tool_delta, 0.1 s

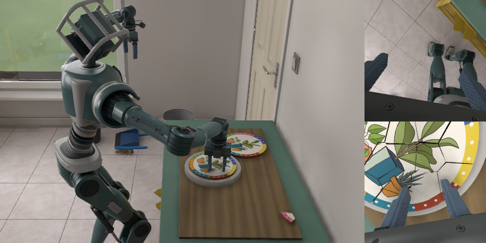R 163 966 1410, 1 100 0, 99 -1 -15, 48. L -259 634 1956, 1 100 -1, 50 -1 -87, 110. Base. Camera 1033, 1 47 89, 100 -1 0

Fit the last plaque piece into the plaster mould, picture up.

R487504487500500501508 L500500500 B500500500
